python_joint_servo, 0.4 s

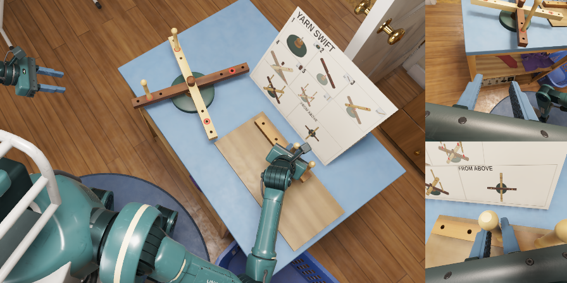R joints -20 57 26 110 -137 59 27, 452 -543 80, 69 -24 -68, -33 -94 -1, 17. L joints 25 63 -17 119 -88 66 -26, 447 218 157, 37 -65 -67, -87 -49 -1, 45. Torso joints 307. Base. Camera 68 -382 1074, 32 9 -94, 27 -96 0
right.servo_j([-0.345, 0.999, 0.459, 1.919, -2.399, 1.037, 0.464])
right.gripper.move(0.017)
left.servo_j([0.432, 1.106, -0.298, 2.082, -1.529, 1.144, -0.446])
left.gripper.move(0.045)
torso.move(0.307)
base.move(0.000, 0.000, 0.000)

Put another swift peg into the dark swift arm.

right.servo_j([-0.346, 1.000, 0.461, 1.919, -2.398, 1.038, 0.464])
right.gripper.move(0.000)
